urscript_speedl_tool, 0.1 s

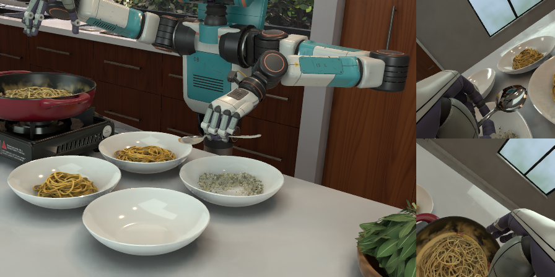R -364 184 1304, 0 100 0, -71 0 -71, 93, tips 15 -10 122, 21 103 119, 4 105 123, -13 105 119, -28 101 98. L 28 384 1115, -29 94 -16, 57 31 76, 0, tips 18 -32 105, 20 -49 107, 6 -31 89, -8 -32 100, -18 -32 71. Camera 490, 2 32 95, 100 -5 0

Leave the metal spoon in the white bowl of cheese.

speedl(in_tool([-0.008, -0.006, -0.001, 0.00, 0.00, 0.00]), a=5) # right
rq_move(0) # right
set_thumb([0.000, 0.000, 0.000]) # right
set_index([0.000, 0.000, 0.000]) # right
set_middle([0.000, 0.000, 0.000]) # right
set_ring([0.000, 0.000, 0.000]) # right
set_little([0.000, 0.000, 0.000]) # right
speedl(in_tool([-0.099, 0.002, 0.042, -0.24, 0.31, -0.85]), a=5) # left
rq_move(255) # left
set_thumb([0.000, 0.000, 0.000]) # left
set_index([0.000, 0.000, 0.000]) # left
set_middle([0.000, 0.000, 0.000]) # left
set_ring([0.000, 0.000, 0.000]) # left
set_little([0.000, 0.000, 0.000]) # left
